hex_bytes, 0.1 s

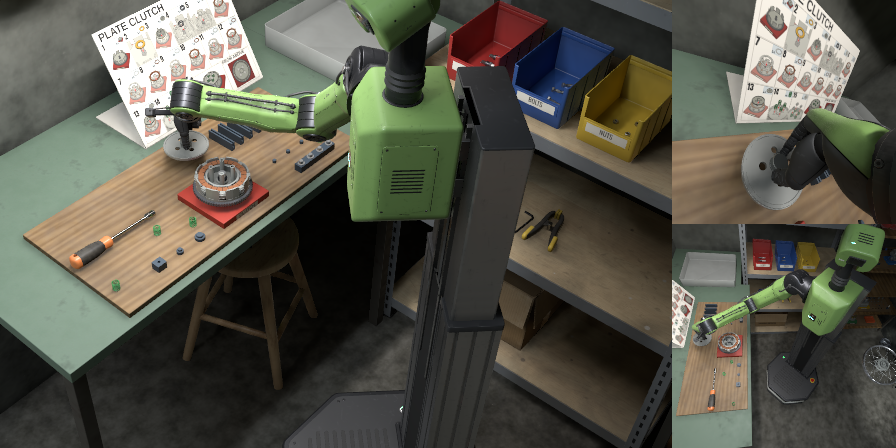R -305 1387 1743, 0 100 1, -11 -1 99, 12, tips 15 27 125, 15 63 126, 6 45 63, -10 42 56. Base. Camera 2317, 3 69 73, 100 -4 0

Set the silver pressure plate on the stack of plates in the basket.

800800800800800800FFF800800800800800800800800800800800800800800800
